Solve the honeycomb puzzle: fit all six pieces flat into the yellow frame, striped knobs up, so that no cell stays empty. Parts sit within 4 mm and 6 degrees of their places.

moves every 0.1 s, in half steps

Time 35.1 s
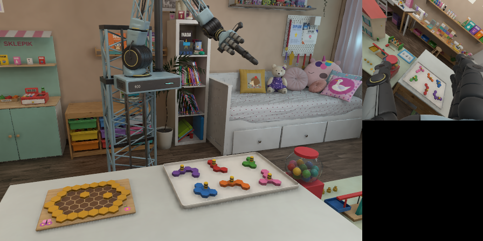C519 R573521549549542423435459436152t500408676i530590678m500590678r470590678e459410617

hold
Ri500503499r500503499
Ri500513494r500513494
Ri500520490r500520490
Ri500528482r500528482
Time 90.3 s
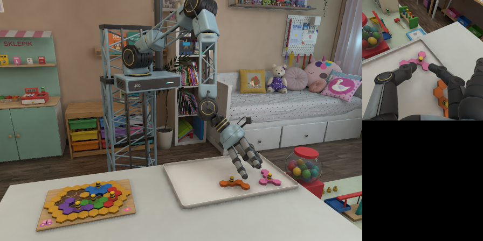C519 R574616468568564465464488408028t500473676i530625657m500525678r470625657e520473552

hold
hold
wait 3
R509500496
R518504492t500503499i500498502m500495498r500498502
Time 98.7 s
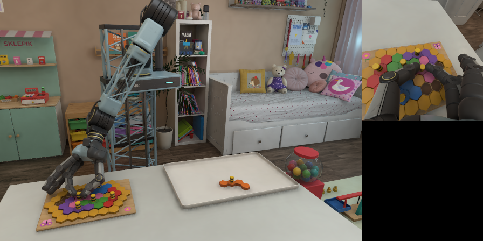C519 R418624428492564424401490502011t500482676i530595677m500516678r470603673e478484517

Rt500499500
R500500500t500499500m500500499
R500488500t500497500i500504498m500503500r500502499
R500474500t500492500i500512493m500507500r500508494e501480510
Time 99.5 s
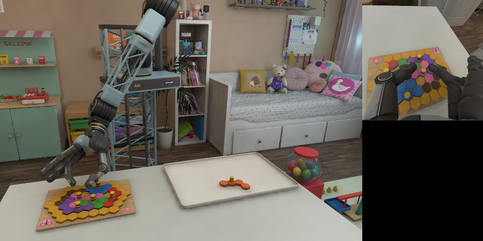C519 R421614429491564424401490503027t500474676i530614666m500524678r470614666e481475522

R589468524500506500500i500510492r500509492e575470555
R609486531500508500500r500509492e597486560
R620496532499510502500i500503497r500505496e607500566
R619500534499510502500r500503497e610506570
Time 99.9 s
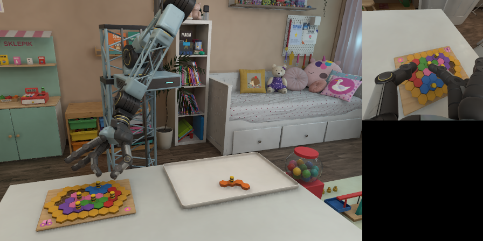C519 R443609436487564424401490508027t500474676i530624658m500524678r470620661e498470535

R617500533500508500500r500505496e599508573
R615500532500508500500r500503497e593508576
R612500532501508503500e594516582
R612500532501508503500e597524588
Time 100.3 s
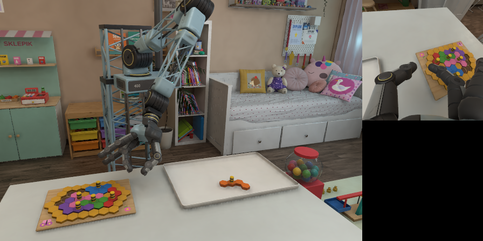C519 R466609443483564425402489514027t500474676i530624657m500524678r470624657e518472551

R613502531500508500500e596534594
R613502531500508500500e595542601
R613500531499508502500e591548608
R612498532499510502500e584552608
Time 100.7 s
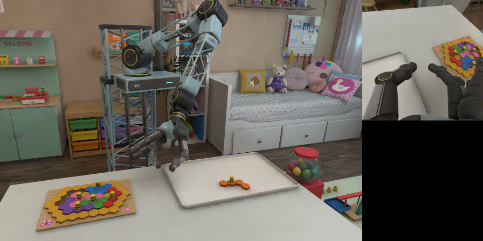C519 R490609450478564427403489520027t500474676i530625657m500524678r470625657e537480572

R613500531499508502500e575558608
R612500530499508502500e572570613
R609502531499508502500e569590618
R617502533500508500500e565606623
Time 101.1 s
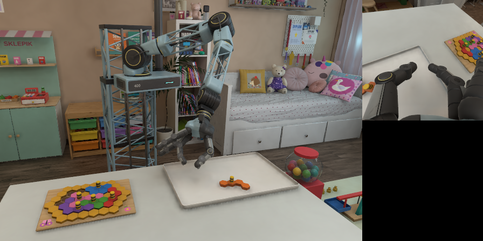C519 R513610457473564428404489526027t500474676i530625657m500524678r470625657e552493595

R622502536499508502500e554614621
R623510534500508500500e540618605
R621518533499510502500e528618586
R609524531499508502500e516602562
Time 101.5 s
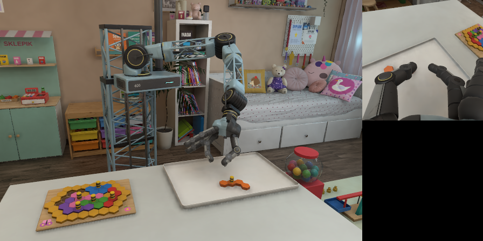C519 R539611465468564430406488532027t500474676i530625657m500524678r470625657e560517617

R591526525499506502500e508586543
R562522516500504500500e503566527
R538518510e501538510
R518508505
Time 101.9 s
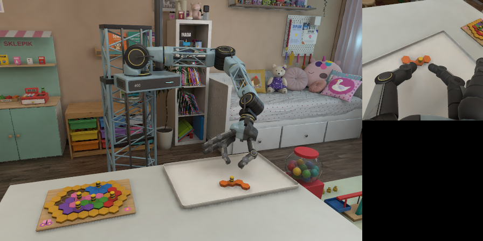C519 R554616469465564431407488536027t500474676i530625657m500524678r470625657e561532624

hold
R500500500
hold
Rt500501500m500499500
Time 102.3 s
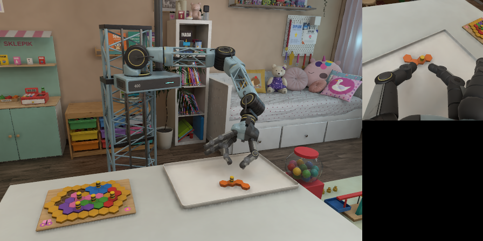C519 R554616470465564431407488535027t500474676i530625657m500524678r470625657e561532624

R495500493t500502500m500498500
R492502482t500505499i500496503m500493498r500496503
R485510469t500501500i500501500m500499500r500501500
R481520460i500501499r500501499
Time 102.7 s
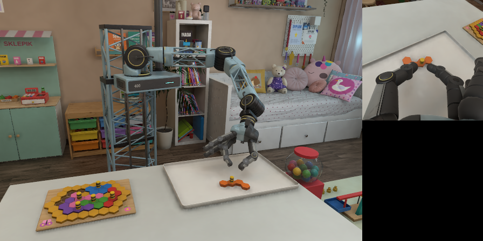C519 R553617466465564431407488535020t500476675i530622659m500520677r470622659e561533621

R480528462
R483534468t500501500m500500501
R490528481t500504500m500496500
R496520491
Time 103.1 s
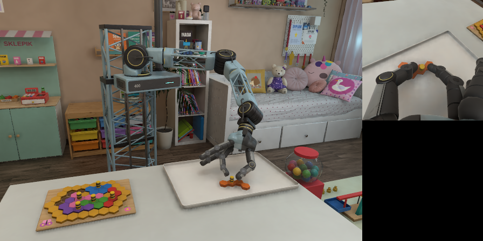C519 R550624459465564431407487535021t500477676i530625657m500521678r470625657e561537613

R499512497t500504500m500495500
Rt500504500m500496500
Rt500504500m500496500
R499498502t500504500m500496500
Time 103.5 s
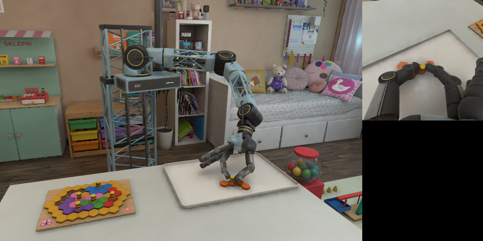C519 R550625459465564431407488535012t500481676i530625657m500517678r470625657e561538613

Rt500503499i500499501m500494498r500499501
Rt500508497i500495505m500486494r500495505
R500494500t500512494i500493506m500479490r500493506
R498486499i500493506r500493506
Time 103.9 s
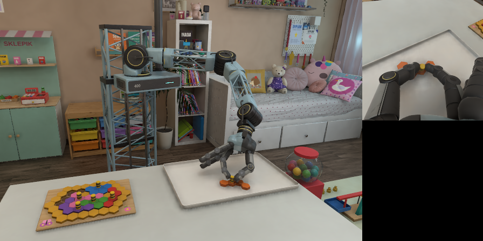C519 R550625459465564431407488535009t500482676i530621660m500515677r470621660e561537613

R498472499t500514494i500492506m500479491r500492506
R500460500i500492506r500492506
R500456500i500492506r500492506
R500462500i500492505r500492505
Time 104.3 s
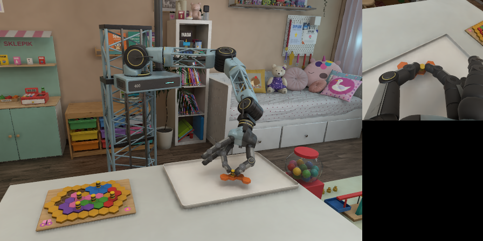C519 R550618459466564431407488535009t500482675i530612667m500514677r470612667e561532614

R500476500i500492505r500492505
R500490500i500492505r500493504
Ri500492504r500492504
hold
